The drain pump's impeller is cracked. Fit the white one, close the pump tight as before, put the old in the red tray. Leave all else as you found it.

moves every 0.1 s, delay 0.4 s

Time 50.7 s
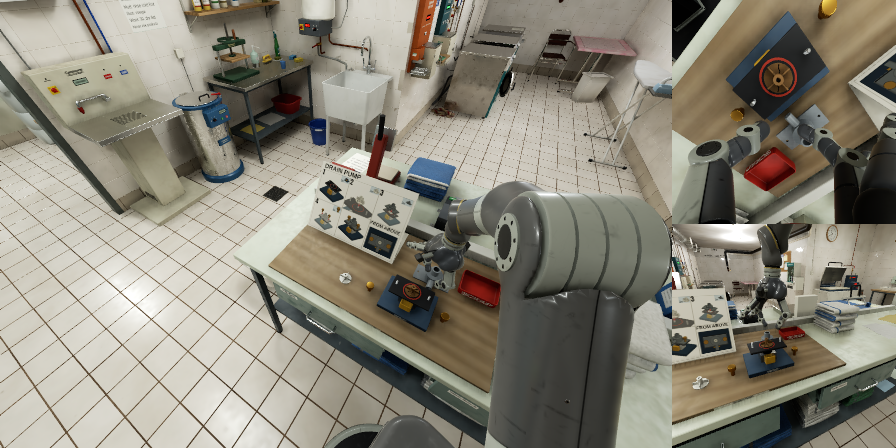C546 R577679363499600505477495597037t500469676i530625657m500529678r470616664e555548288

Rr500505496
Rr500505496
R500500500r500505496
R500505500t500505500m500495500r500503497
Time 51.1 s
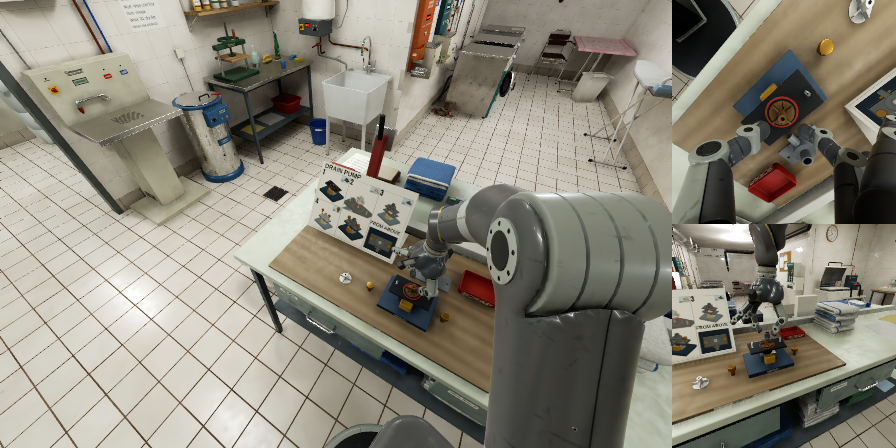C546 R565679358499600506477494597037t500469676i530625657m500529678r470619662e549543283

R499515500
R500521500m500495500
R500518500t500501500m500498500
R500511499t500504499i500499501m500494498r500498501
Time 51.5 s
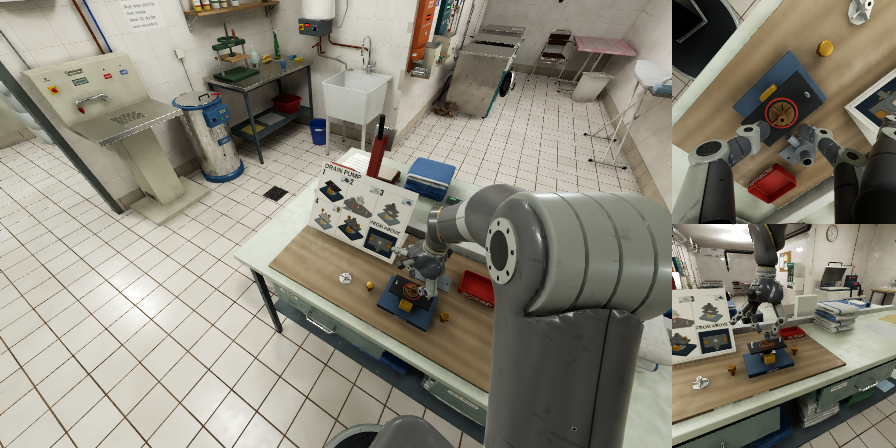C546 R565679358498600506477494597036t500469676i530625657m500528678r470623659e549544283

R500504499t500502500i500500499m500499500r500501500
Rt500503499i500499501m500495498r500500501
R500500500t500501501i500501499m500501501r500502499
Rt500503500i500501499m500495499r500498501
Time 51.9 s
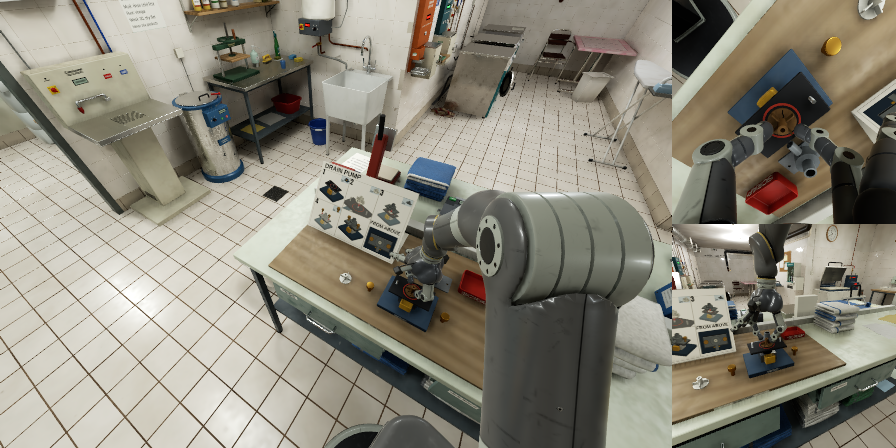C546 R565687358498600505477494597026t500473676i530625657m500523678r470624658e549547287

Rt500503501i500502498m500498501r500500499
Rt500504500i500502498m500497501r500501499
Rt500504500m500497501
Rt500505500m500496500
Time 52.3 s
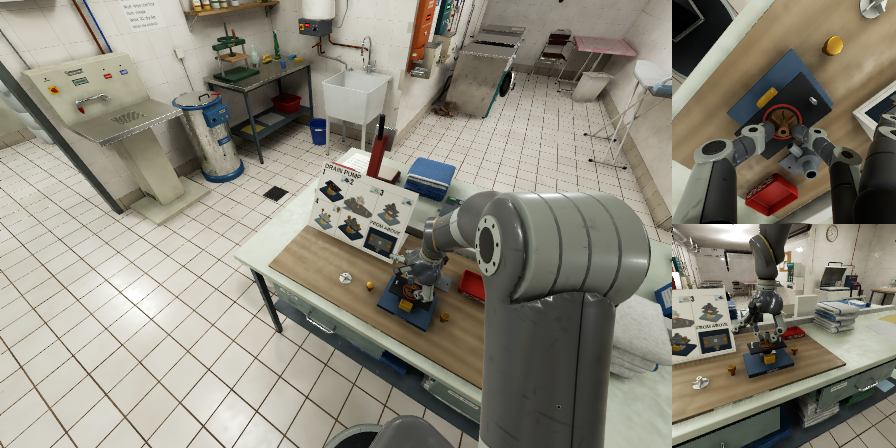C546 R565687358498600506477494597022t500475675i530623659m500521677r470625657e549547287

Rm500495500
Rt500499500m500499500
Rt500503498i500502498m500493497r500498502
Rt500508497i500498501m500487494r500493506
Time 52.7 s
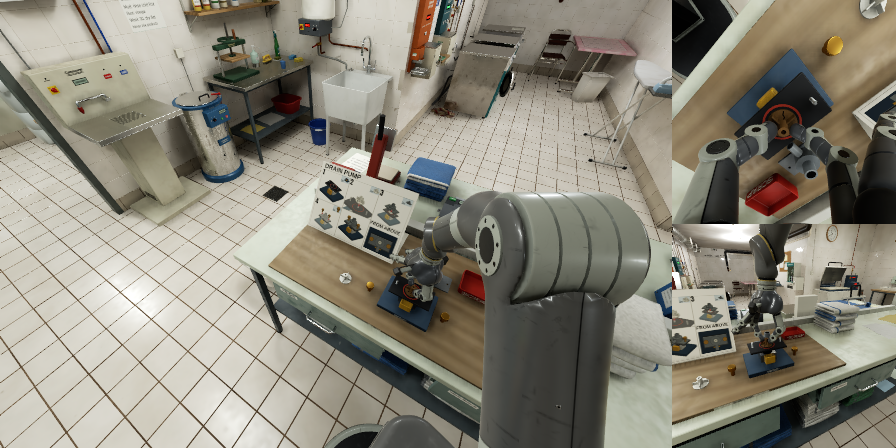C546 R565687358498600506477494597013t500480676i530622660m500517678r470625656e549547287

Rt500512495i500494505m500483492
Rt500511496i500492506r500493506
R500496500i500494504m500484494r500492506
R500489500i500496503r500492506
R502483500i500499501r500492506
R506479500r500492505
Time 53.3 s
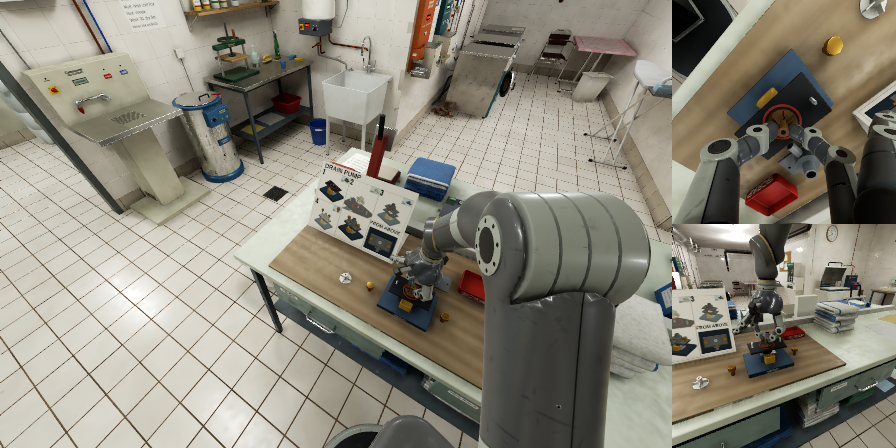C546 R565687358498600506477494597010t500481675i530617664m500514677r470620661e549547287

R516482502
R531488505r500497502
R544494507i500499500r500496502
R550497508
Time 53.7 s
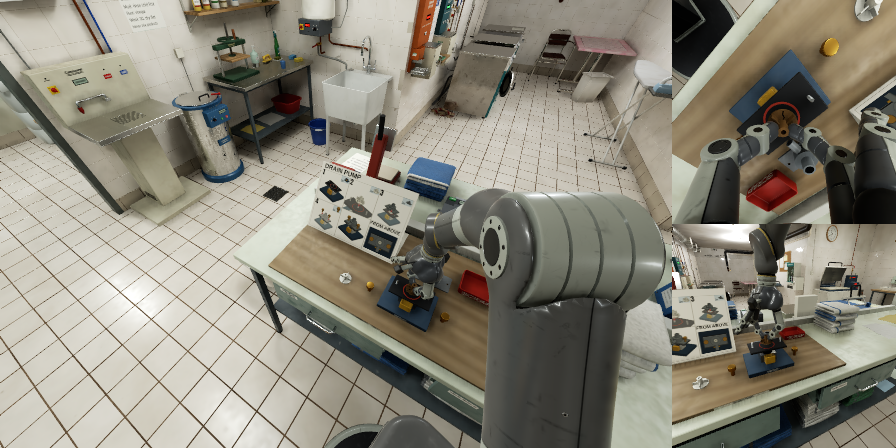C546 R565683358498600506477494597009t500481675i530608670m500514678r470612668e549545285

R552498508
R552499507i500495503r500497502e521511510
R552500508i500493504r500496502
R551502508
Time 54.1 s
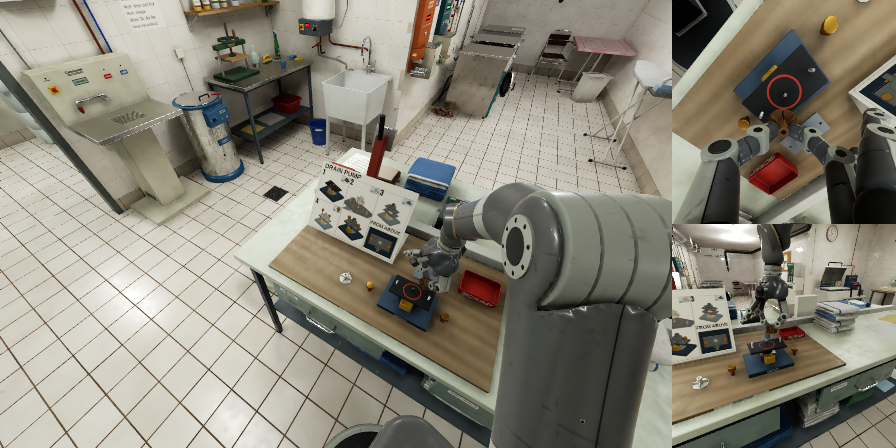C546 R577677360499600506477494597009t500481675i530608670m500514678r470606671e555545284

R552504508r500499500
R552507508i500497501r500499500
R548512507r500498500
R543516506501500499500i500497501r500497501
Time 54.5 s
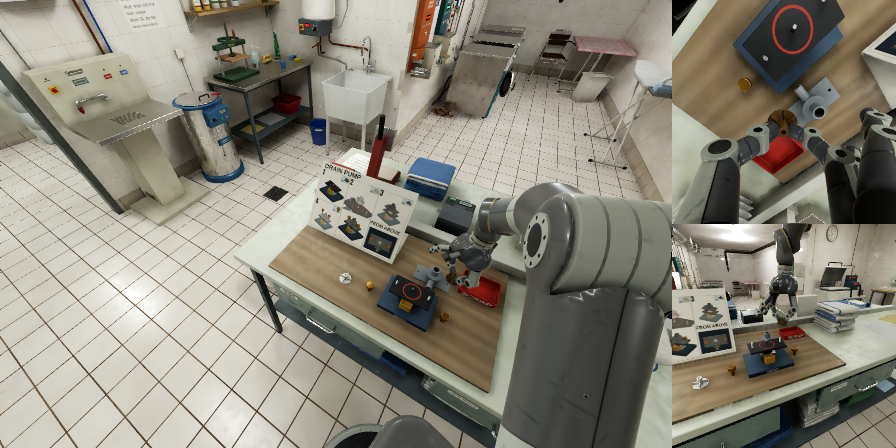C546 R600677364498600505477494597009t500481675i530604672m500514678r470601674e565550288

R535521505i500496501r500497501
R527526504
R517527503
R508524502
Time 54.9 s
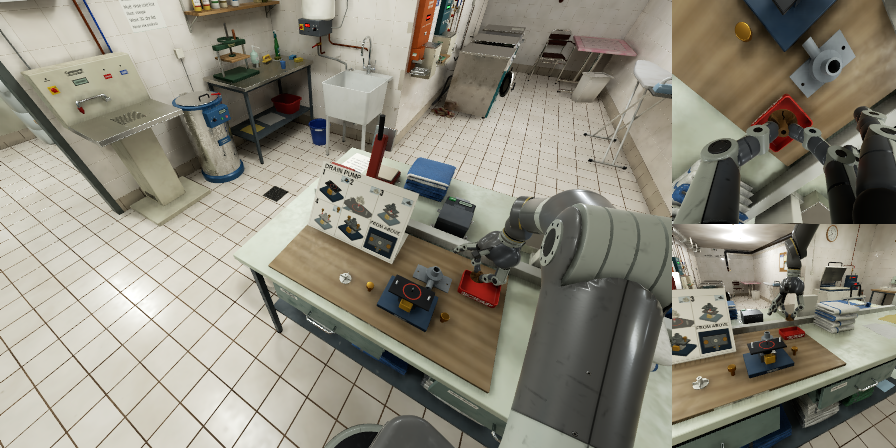C546 R622680367498600505477494597009t500481675i530599675m500514678r470597675e577559293

R502516500
R500507499
hold
hold
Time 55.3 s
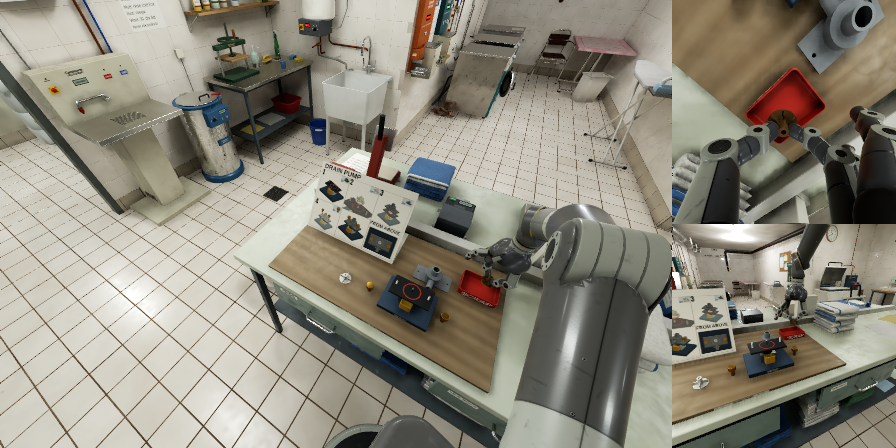C546 R635692369498600505477494597009t500481675i530594676m500514678r470595676e586571298

hold
hold
R495506503
R491513505
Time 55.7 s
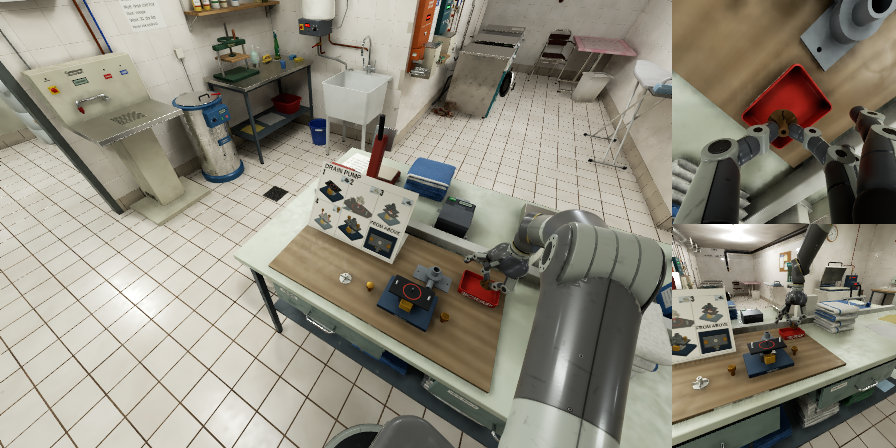C546 R636695369499600506477494597009t500481675i530594676m500514678r470595676e587572299

R493522505
R498525502e500515509
R500521499
R500513499
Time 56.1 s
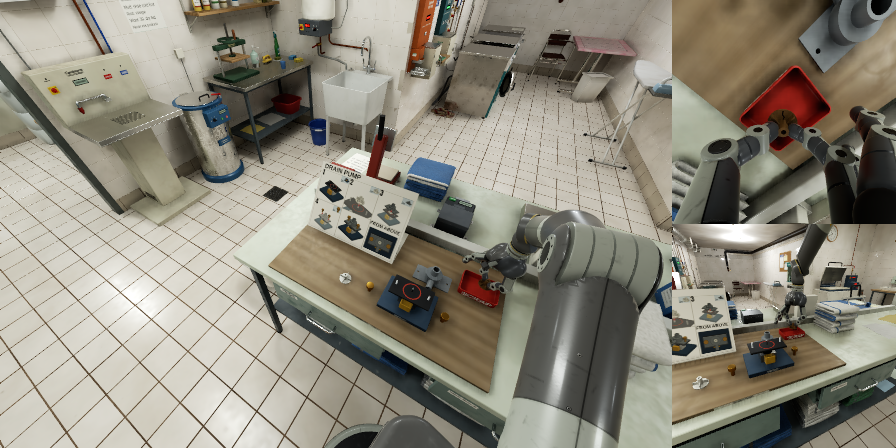C546 R634697370499600506477494597009t500481675i530594676m500514678r470595676e586572299

R500506500
hold
hold
hold
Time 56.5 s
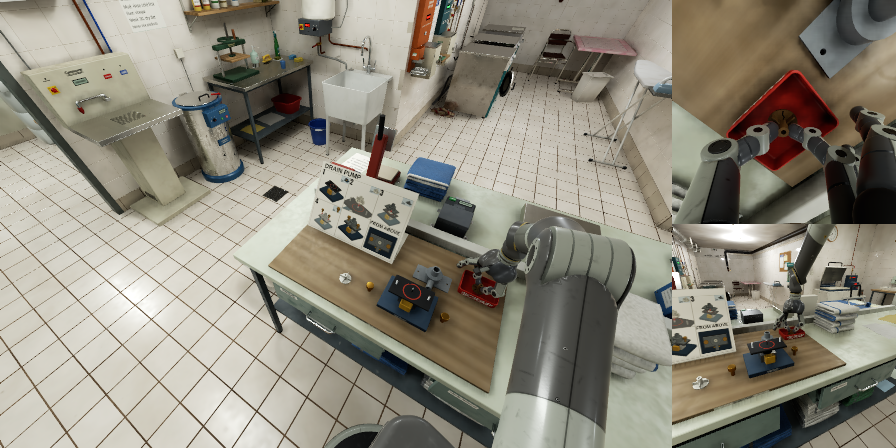C546 R633706370499600506477494597009t500481675i530594676m500514678r470595676e586578302

Rt500505498m500492497
Rt500501500m500499500
Rt500498500m500501500
Rt500497500m500503500
Rt500496500m500503500
Rt500495500i500509496m500506500r500509496
Rt500497500i500516492r500516491
Ri500521488r500517490
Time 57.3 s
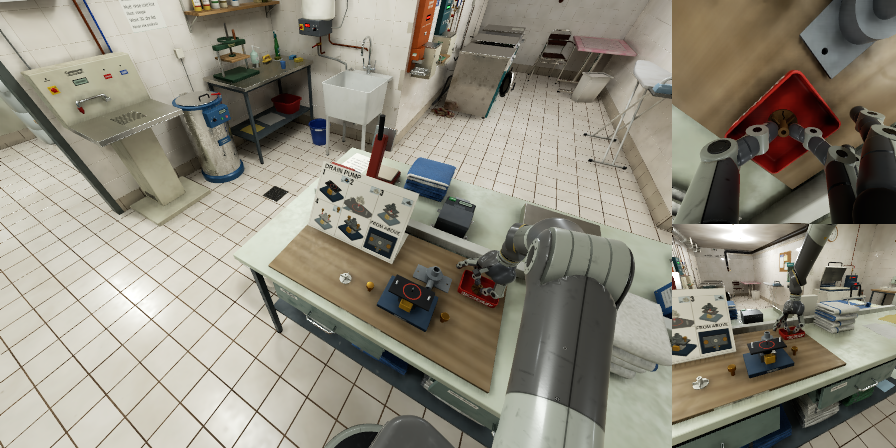C546 R633707370499600506477494597013t500480675i530594676m500516678r470595676e587579303

Ri500519488r500516489
Ri500514489m500501500r500513491
R500494500i500509493r500510493
R500484500r500507495
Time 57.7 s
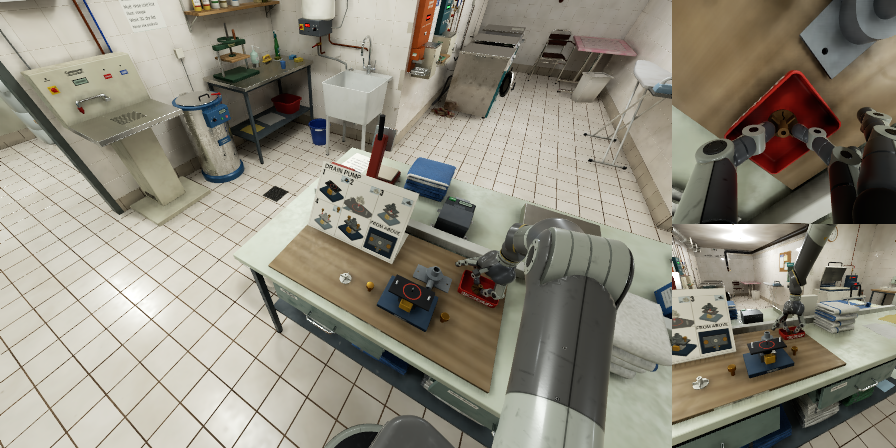C546 R633707370499600506477494597023t500476675i530609669m500522678r470608669e587579303

R498475499i500503498r500504496
R495471498r500502498
R488470497
R480472496
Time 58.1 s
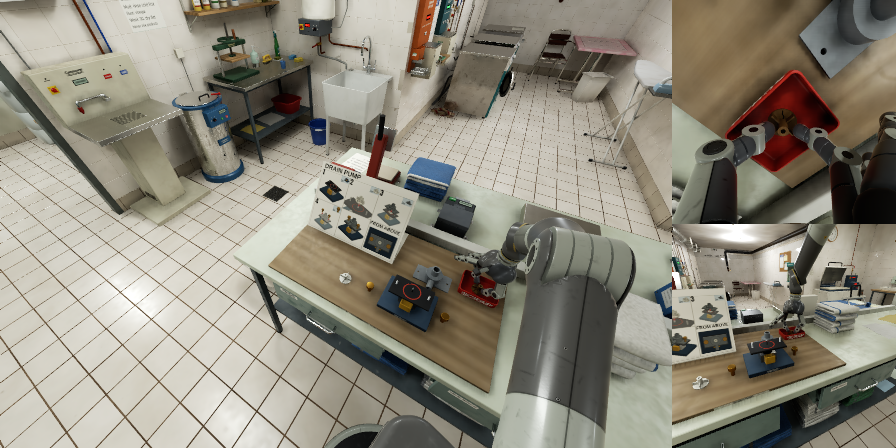C546 R633704370499600506477494597023t500476675i530624658m500522678r470622659e586577302

R471475493
R462479492
R456482491
R452486491
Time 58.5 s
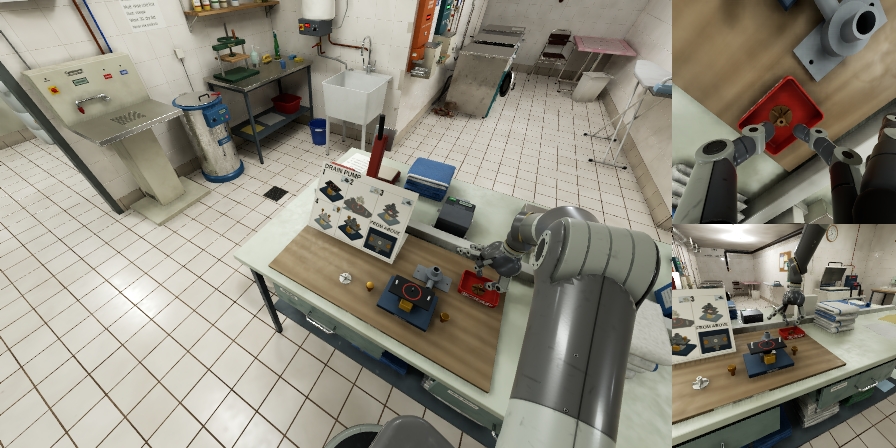C546 R629693370499600507477493597023t500476675i530624657m500522678r470624657e583570299

R450489492
R449492493
R448494494e471487492
R448496496
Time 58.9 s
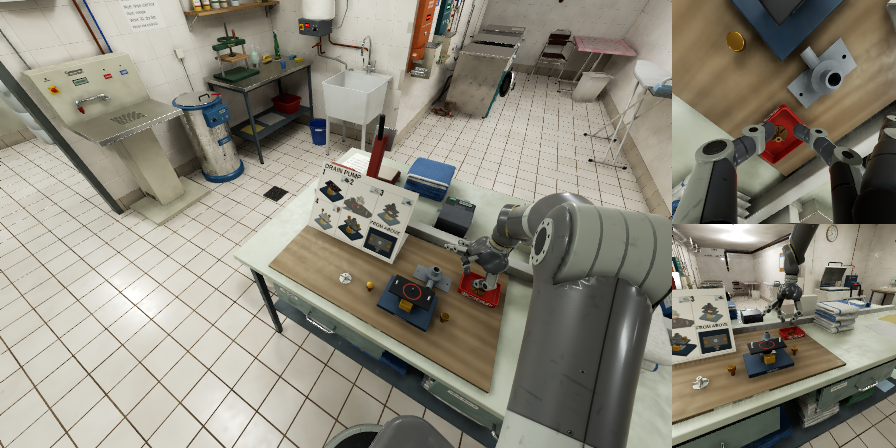C546 R612684366499600507477493597023t500476675i530624657m500522678r470624657e573558294

R447497499
R447498501
R447500503
R448501506
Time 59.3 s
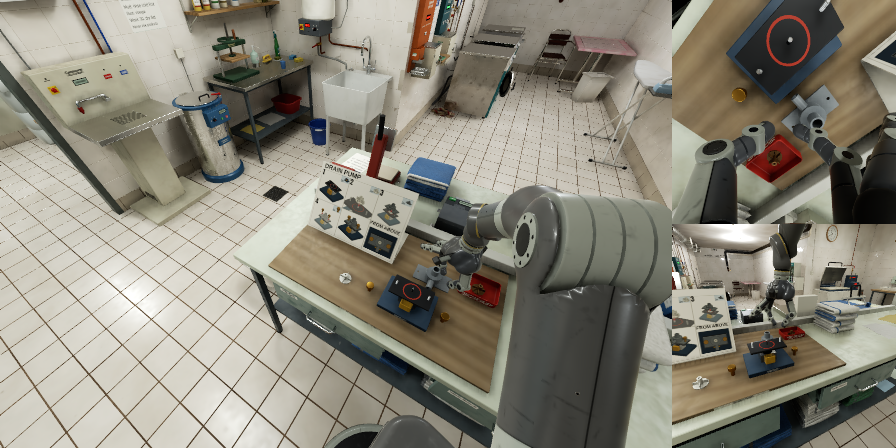C546 R589681363499600507477493597023t500476675i530624657m500522678r470624657e561550289

R448501508
R448502510
R449504513
R450506515
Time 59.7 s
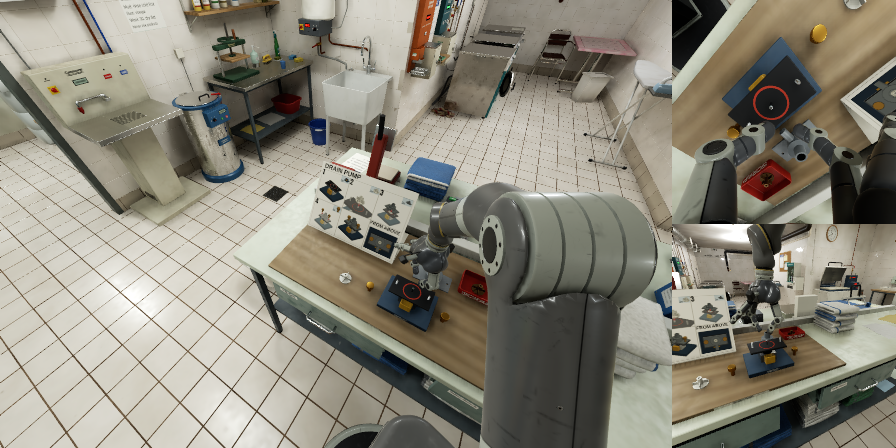C546 R566680364499600506477494597023t500476675i530624657m500522678r470624657e550547287

R451507516500501501500e474513510
R452510517
R454513517
R458516516
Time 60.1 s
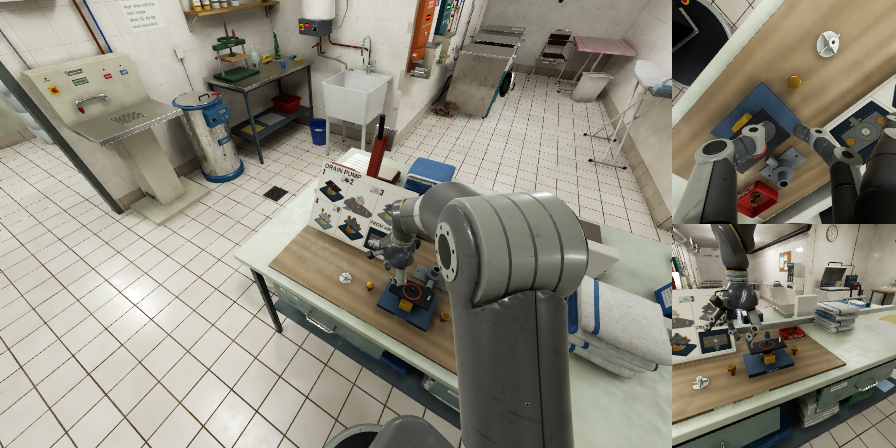C546 R543681369499600506477494597023t500476675i530624657m500522678r470624657e540549289

R464519515
R472523511
R482524507
R490522504
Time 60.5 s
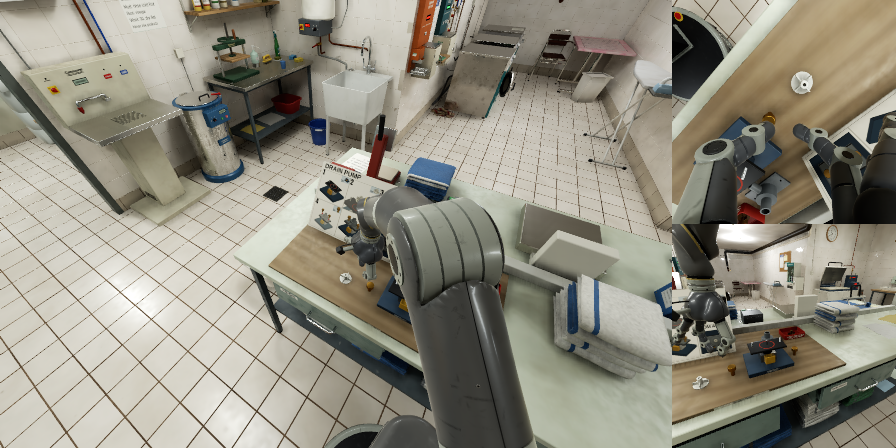C546 R522687377499600505478495597023t500476675i530624657m500522678r470624657e529556294

R496515502
hold
R501501500
hold
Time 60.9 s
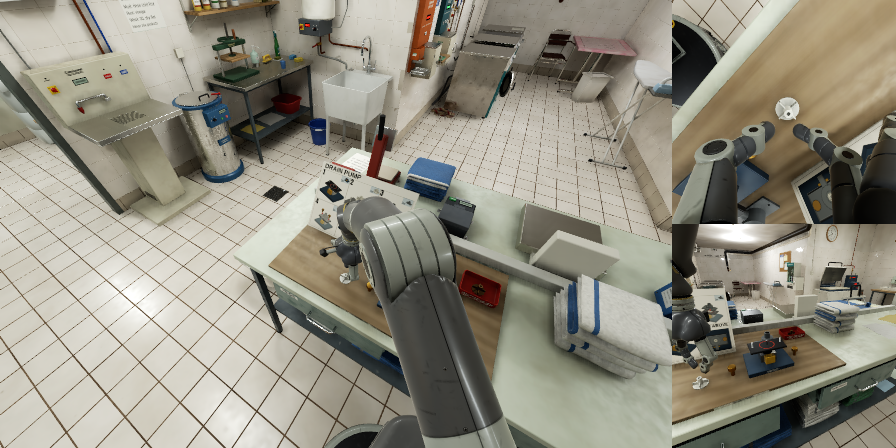C546 R511697381499600505478495597023t500476675i530624657m500522678r470624657e522566299

hold
R499504503
R498510505
R498515504500499500500
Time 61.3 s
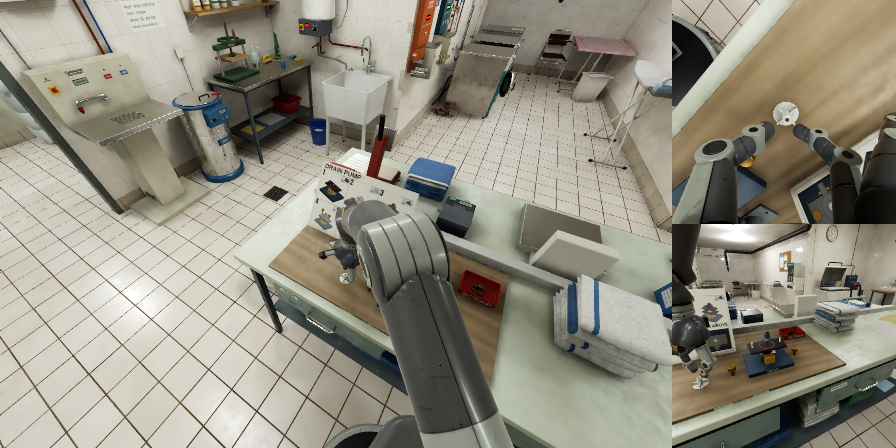C546 R511700382498600506478494597023t500476675i530624657m500522678r470624657e521569301

R499516502
R500513500
R500509499
hold
